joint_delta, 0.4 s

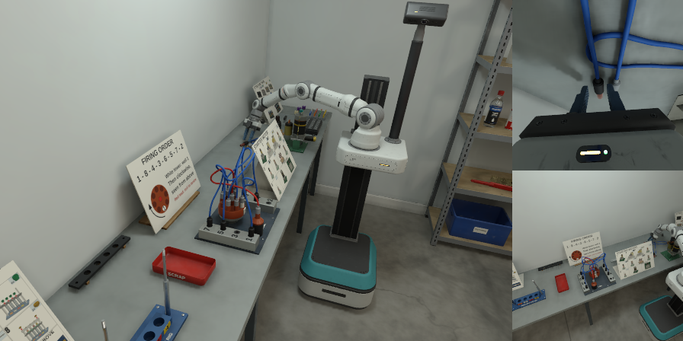R joints 113 78 46 32 61 72, -133 -707 837, 43 -17 -89, 38 92 0, 34. Torso joints 589. Base. Camera 1935 -61 1716, -86 -24 -45, -30 95 6

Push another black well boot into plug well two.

R491527478499490510500 B500500500
